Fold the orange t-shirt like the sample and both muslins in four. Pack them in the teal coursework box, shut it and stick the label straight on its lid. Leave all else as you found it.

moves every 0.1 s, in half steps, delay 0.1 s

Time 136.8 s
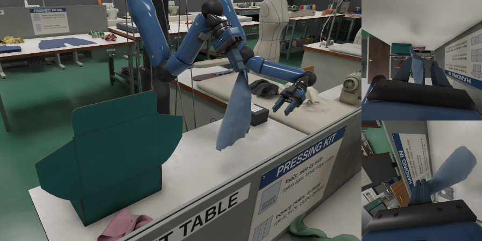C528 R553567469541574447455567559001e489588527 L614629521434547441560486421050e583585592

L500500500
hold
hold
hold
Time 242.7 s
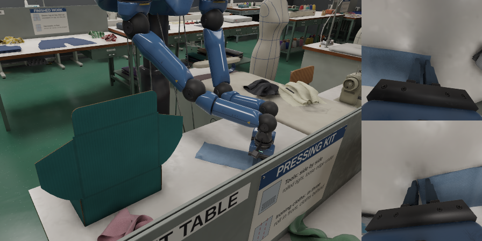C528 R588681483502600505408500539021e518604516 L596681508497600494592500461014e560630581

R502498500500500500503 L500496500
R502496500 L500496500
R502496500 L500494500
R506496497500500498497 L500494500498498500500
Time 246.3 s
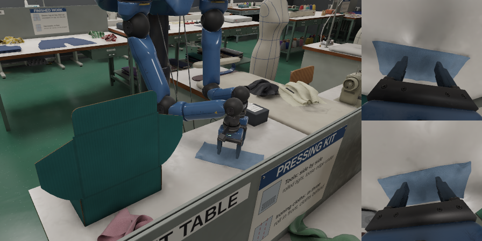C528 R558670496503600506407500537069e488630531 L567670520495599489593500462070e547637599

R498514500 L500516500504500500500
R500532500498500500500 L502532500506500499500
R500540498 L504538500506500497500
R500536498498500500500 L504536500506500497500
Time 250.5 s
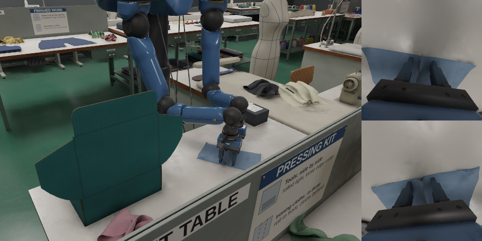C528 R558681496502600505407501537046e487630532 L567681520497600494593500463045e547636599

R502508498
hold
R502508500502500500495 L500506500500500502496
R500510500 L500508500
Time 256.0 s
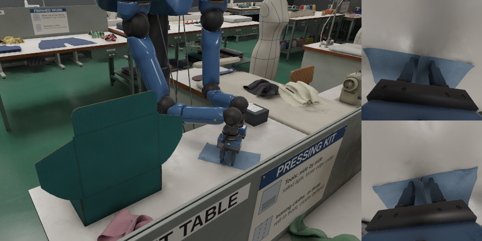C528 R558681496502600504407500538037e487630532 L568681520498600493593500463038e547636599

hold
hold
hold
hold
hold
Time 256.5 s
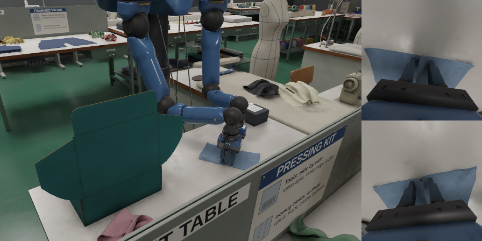C528 R558681496502600504407500537034e487630532 L567681520497600493593500463034e547636599

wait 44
R498508500502500500496 L500506502500500500495
R496508500502500500492 L498506502500500500490
R494508501 L496506502502500502490
R494508503500500500490 L495506505502500502490
R492508503 L494506503500500500497
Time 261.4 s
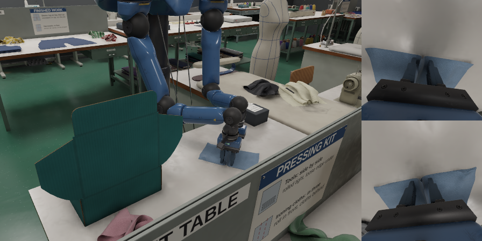C528 R557681496502600504407500537033e487631532 L567681520497600494593500463024e547636599

R494508503502500500494 L494506503500500500493
R494508503502500500500 L494506503
R494508503500500500496 L494506503500500502496
R492508503
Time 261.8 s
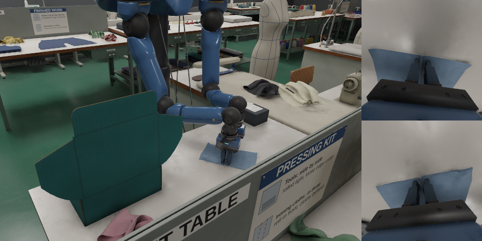C528 R556681496503600504407501537017e486631532 L566681520498600493593500463018e546637600

R494508503502500500496 L494506503500500500497
R492508503 L495506505
R494508503500500500497 L495506505500500502497
R492508503 L494506503
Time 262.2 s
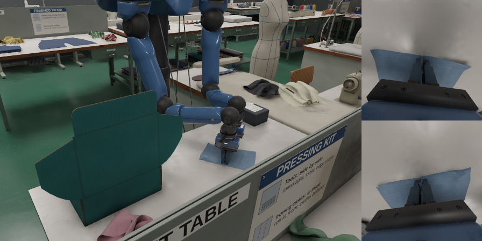C528 R556681496503600504407501537010e485631533 L565681521498600493593499463011e546637600

L494506503502500502495
R494508501502500502500 L494506503
R492506501 L496504502
L496504502500500500500
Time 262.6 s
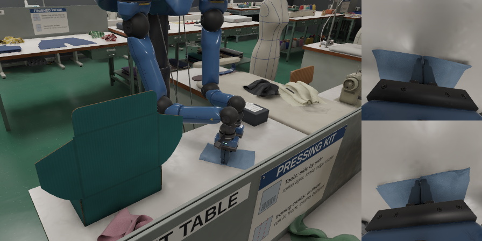C528 R555681497503600504407501537006e484632533 L565681521497600494593500463006e546637601

R496504502
L498502502
R496502500
L498500500
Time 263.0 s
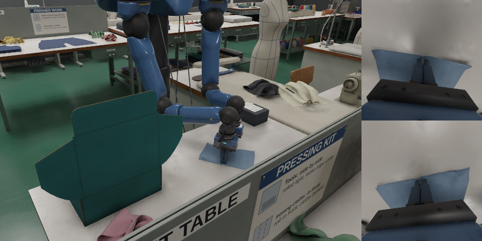C528 R554681497503600504407501537006e484632533 L564681521497600494593500463006e546637601

R498500500 L498498500
R498484500 L500482500
R500464500502500500500 L500464500
R502454500 L500454500498500500500
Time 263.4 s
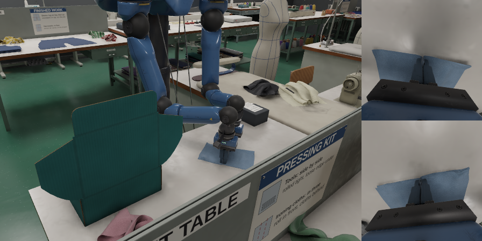C528 R554679497502600505407500537006e484632533 L564679521497600494593500463006e546637601

R500454500 L500454500
R500456500502500500500 L500456500498500502500
R500458500 L500458500
R500474500 L500474500
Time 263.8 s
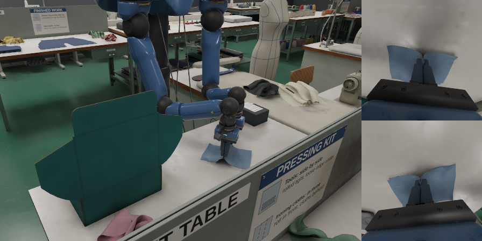C528 R554669497503600506407500537006e485631532 L564669521497600492593500463006e546637599

hold
hold
hold
hold
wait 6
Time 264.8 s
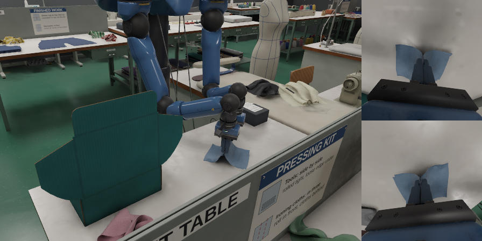C528 R554666497503600506407500537006e486631532 L564666521496600492593501463005e547636598

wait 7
R500496500 L500496500
R500486500e498488500 L500488500e500488502
R500474500e498474500 L500474500e500474502
R498464502e498464500 L500464502e500462502
R498454502e498460500 L500454502e500460500
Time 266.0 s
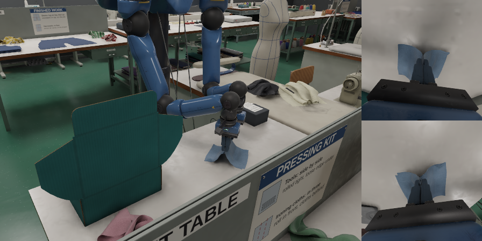C528 R554663497503600506407500537006e486628532 L564663521496600492593501463005e547634598

R500448500e502458500 L500448500e502458498
R500454500e500458500 L500454500e500458498
R500456500e500458500 L500456500e500458500
R500458500e500460500 L498458500e500458500
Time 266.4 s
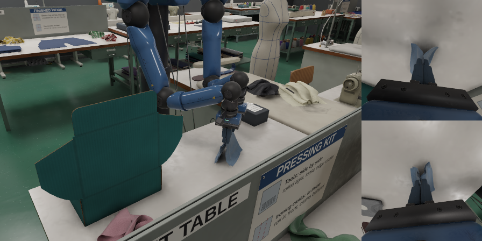C528 R554653497503600506407500537006e486619532 L564653522496600492593501463005e547624597

R500458500e500460500 L498458500e500460500
R500460500e498460500 L500462500e500460502
R500460500e498460500 L500460500e500460502
R500460500e498460500 L500460500e500460500
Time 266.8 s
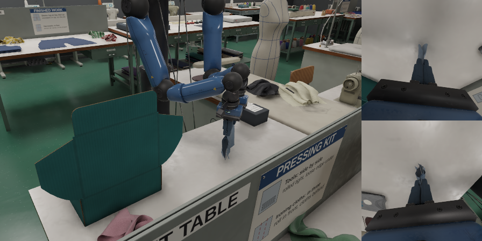C528 R554643497503600506407500537006e487610531 L564644521496600492593501463005e547615597

R500460500e498460500 L500460500e500460500
R500460500e498460500 L500460500e500460500
R500460500e498460500 L500460500e500460500
R500460500e498460500 L500458500e500460500
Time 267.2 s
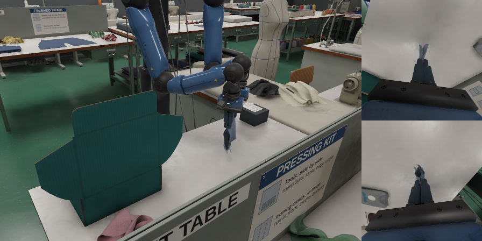C528 R554635497503600506407500537006e487601531 L564635521496600492593501463003e547606597

R500460500e498460500 L500460500e500460502
R500464500e496460502 L500464500e499460504
R500474500e494462503 L500474502e499462506
R498486500e496478502 L500486502e499478504
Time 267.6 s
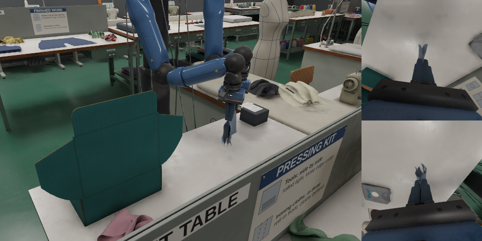C528 R554626497503600506407500537006e486592532 L564626521496600492593501463003e547597597

hold
R500498500
hold
hold
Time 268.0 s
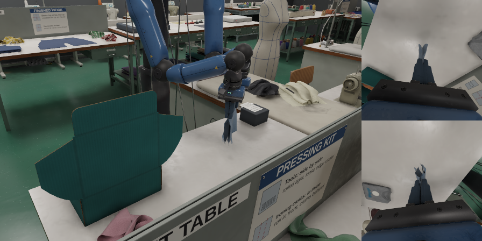C528 R554625497503600506407500537006e486589532 L564625522496600492593501463003e546595598

hold
L498498500
hold
hold
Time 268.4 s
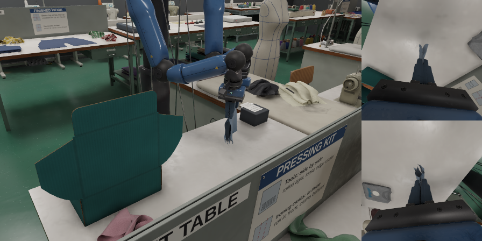C528 R554624497503600506407500537006e486589532 L564624521496600492593501463003e546595598

hold
hold
hold
hold
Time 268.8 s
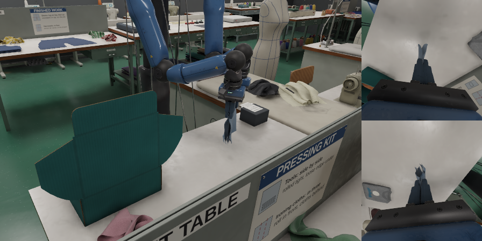C528 R554624497503600506407500537006e486589532 L564624521496600492593501463003e546595598

hold
hold
hold
hold
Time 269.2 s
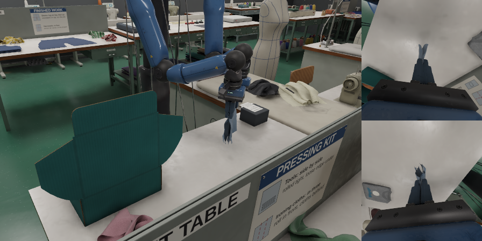C528 R554624497503600506407500537006e486589532 L564624521496600492593501463003e546595598

hold
hold
hold
hold
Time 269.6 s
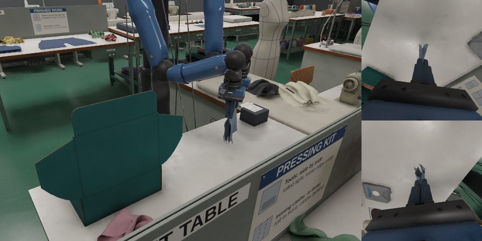C528 R554624497503600506407500537006e486589532 L564624521496600492593501463003e546595598

hold
hold
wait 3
R486496498498504496500 L492496497498506498500
R473494495497510494500 L481494492497510494500
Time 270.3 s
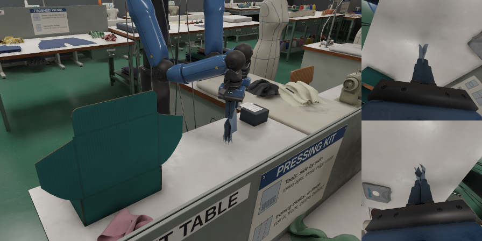C528 R554624497503600506407501538006e486589532 L564624521496600492593500462003e546595598

R461492495497514494500 L472492487495512493500
R455490492495516495500 L468490484495516493500
R451490492493518493500 L466488484493518493500
R448488490493520493500 L464488482493518493500
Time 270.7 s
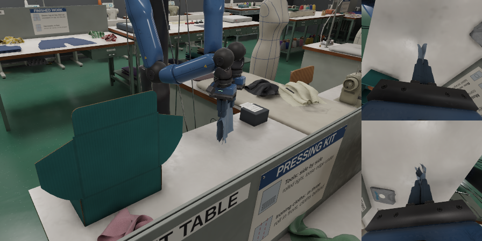C528 R545622495508600502412506548006e479592534 L558623518501599489588494453003e545595598

R444488491493522491500 L461488481493520493500
R442488491493524491500 L459486479493522491500
R440488491495524491500 L457486477493522491500
R442488491495522493500 L457486477493520491500
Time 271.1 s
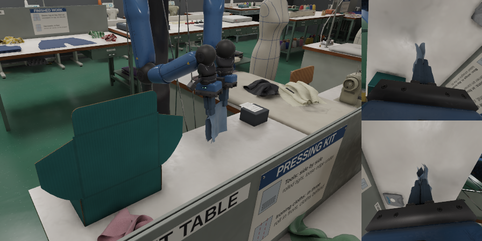C528 R533620493515599495422515561006e468595540 L549620514505598483579486440003e543595597

R444488491493522493500 L459488479493520491500
R446488491493520493500 L461488479493520493500
R453490494493518493500 L463488480493518493500
R459490495495518493500 L468490484493516493500
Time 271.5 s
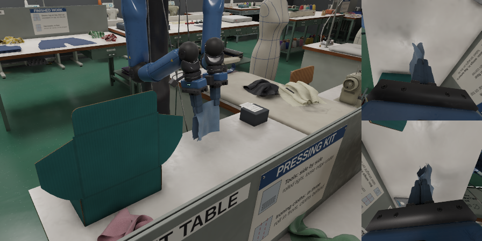C528 R521617491520597487434523572006e458596547 L540617509508597477568478430003e541594595

R463492495495516495500 L472492485495514495500
R469494496496512497500 L476492489498512496500
R484496498498506498500 L487496494
L496500499498502498500
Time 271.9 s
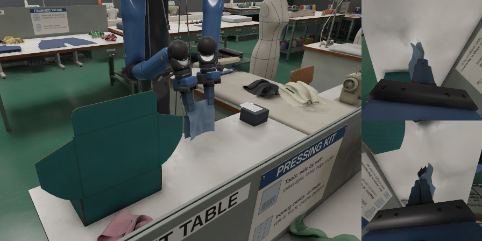C528 R513616490522596482443528577006e452596553 L534615506510596473560473425003e539594593

hold
L502500500500500500500
R500500500
B500499500
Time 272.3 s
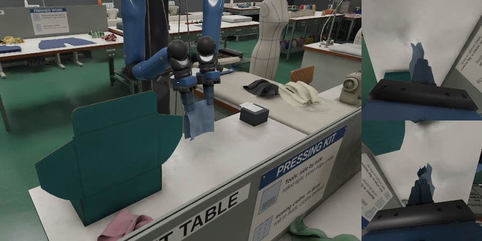C528 R513616490522596482443528578006e452596553 L534616506510596472560472425003e539594593

B500494500
B499487500
B499480500
B499473500
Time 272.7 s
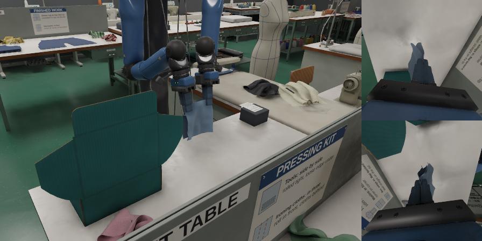C528 R511616489522596482443528577006e450596552 L532616504510596472560472425003e537594592

B499467500
B498462501
B498458501
B497455501
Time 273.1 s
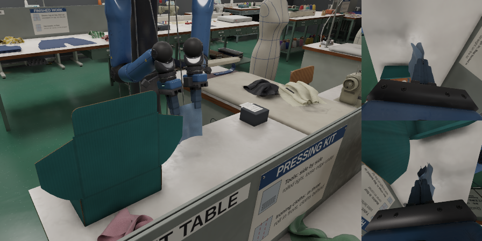C528 R498616480522596482443528577006e439596544 L519616495510596473560472425003e526594584

B497452500
B497449500
B498447501
B498446501
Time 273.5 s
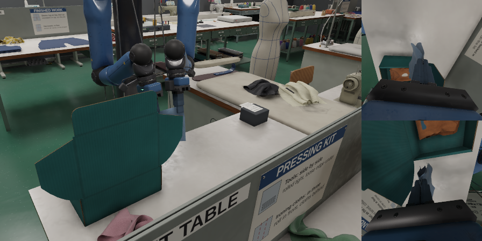C528 R480616468522596482443528577006e421596532 L501616484510596473560472425003e508594573

B498446500
B497447500
B497449501
B497452501
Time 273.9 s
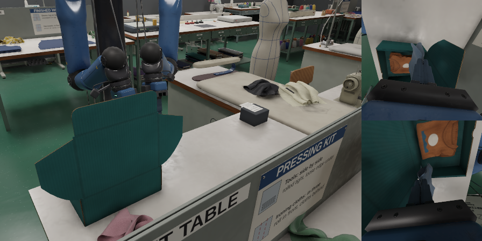C528 R460616454522596482443528577006e401596519 L481616470510596473560472425003e488594559

B498456501
B498459500
B498464500
L502500502 B499470500
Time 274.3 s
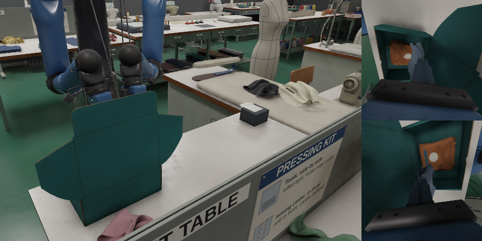C528 R444616444523596482443528577006e385596508 L465616459510596473560472425003e472594548

B499476501
B499482500
B499488500
hold
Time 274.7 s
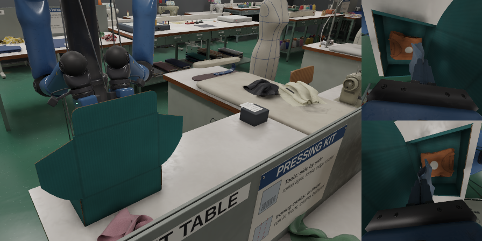C528 R436616438523596482443528577006e376596501 L457616454511596473560472425003e462594542

hold
hold
hold
hold
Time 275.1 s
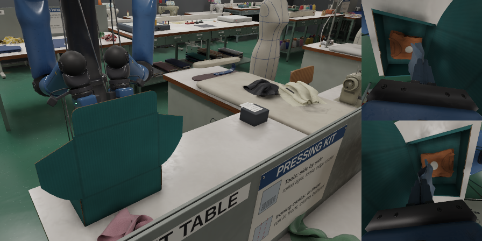C528 R436616438522596482443528577006e375596501 L457616454510596473560472425003e461594541

hold
hold
hold
hold
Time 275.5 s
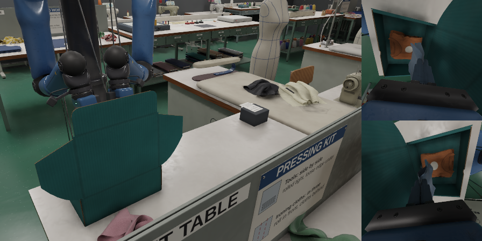C528 R436616438522596482443528577006e375596501 L457616454510596473560472425003e461594541

hold
hold
hold
hold
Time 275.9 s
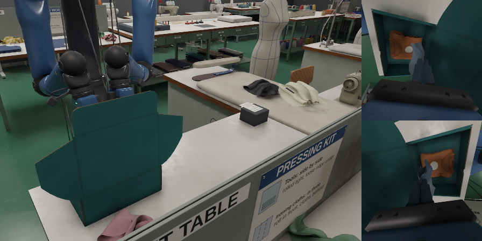C528 R436616438522596482443528577006e375596501 L457616454510596473560472425003e461594541

R503520490496500497500 L505520489496500497500
R510540481491502493500 L509540479491500493500
R511548476491502493500 L513548476491500493500
R511546476491502493500 L513546476491500493500
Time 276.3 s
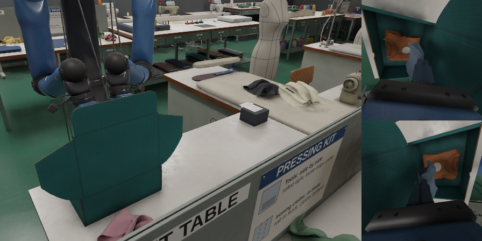C528 R437622435525594478444532576006e373596502 L458621451513594469559468426003e461594543

R513546476491502493500 L513546476489500493500
R511544476491502493500 L511546476489500493500
R510542481491502493500 L510542483491500493500
R508538487493500495500 L508538487493500495500
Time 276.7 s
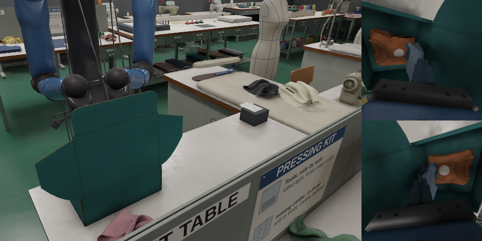C528 R440632430529591472447540575006e371596505 L461632446518591463558460429003e462595545

R507536491494500497500 L509536489496500497500
R507536491496502497500 L509536491496498497500
R509536491495500495500 L509536491494498497500
R507534491496500497500 L505534491496500497500
